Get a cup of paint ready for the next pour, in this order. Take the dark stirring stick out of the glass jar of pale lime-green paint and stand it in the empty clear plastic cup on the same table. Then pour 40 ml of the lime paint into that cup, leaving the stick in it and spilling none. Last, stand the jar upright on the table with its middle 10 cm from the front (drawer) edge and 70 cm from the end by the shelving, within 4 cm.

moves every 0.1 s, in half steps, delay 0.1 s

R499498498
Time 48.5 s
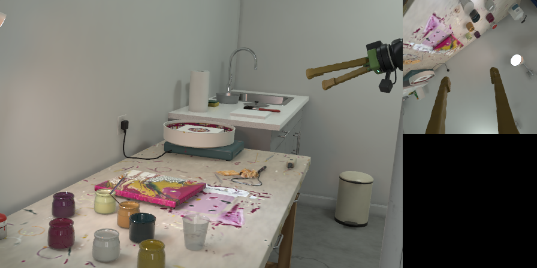C511 R573526581419538544444470423096e668477415

R490506506503496497500
R480522522506492491495
R467538541512486487500
R457552555515480481495
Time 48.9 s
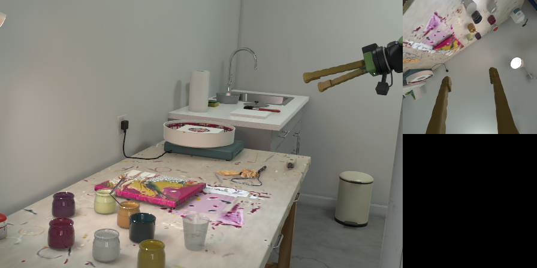C511 R570529584419539543446475420091e667475419

R450560563516476477500
R449562567517474475497
R450562565516476477500
R450562565518476478496
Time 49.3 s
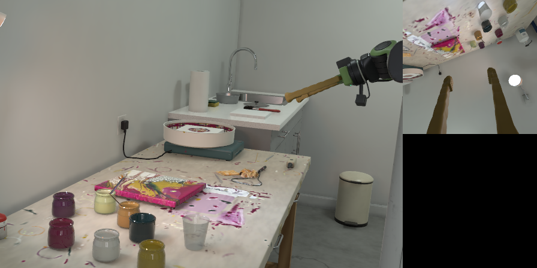C511 R560542598418547534458493409084e659465444

R450560565519476476500
R450560565517476475497
R452560564517476475500
R451562568518476478496
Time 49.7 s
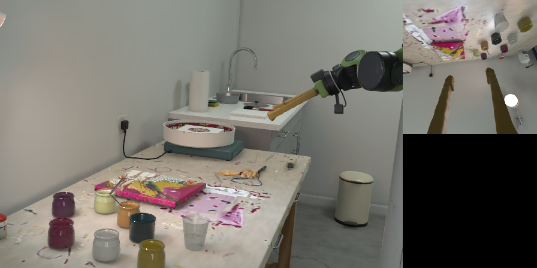C511 R550555612421556526475510404077e650462470

R450560565518476478500
R452560566518476478496
R450560565519476476500
R448558563519476476497
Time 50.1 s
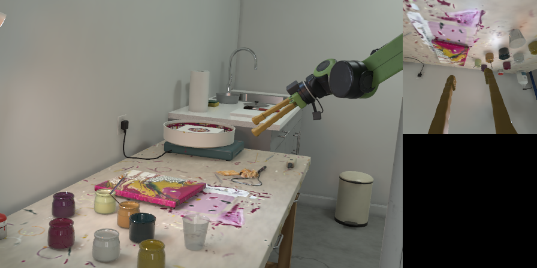C511 R540568627427565521495526403069e640464493

R443554553518478478500
R437550543518478478496
R423544527518476478500
R412538514518476478497
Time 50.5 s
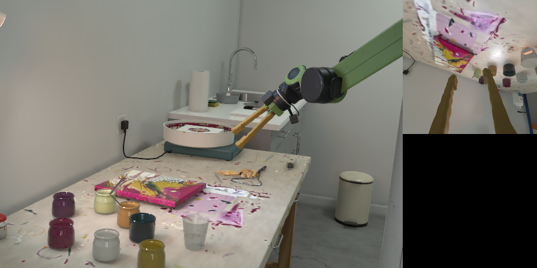C511 R527580638435574518517537409062e629470510

R404532504518478480500
R398526496516478479496
R397526492518478480500
R393528491518478480496
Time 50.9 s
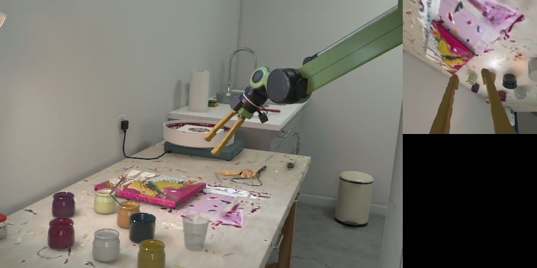C511 R507587639444581516538543418056e617476519

R395526489518478480500
R395526491518478480497
R395526489518478480500
R395526489518476480496
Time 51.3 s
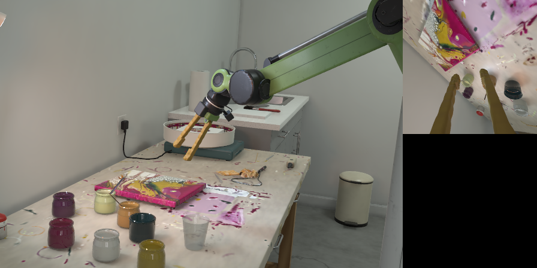C511 R485593637454587519557546432049e603484524

R395528491517478482500
R397530492515478481497
R397534492515480483500
R399540492514482485500
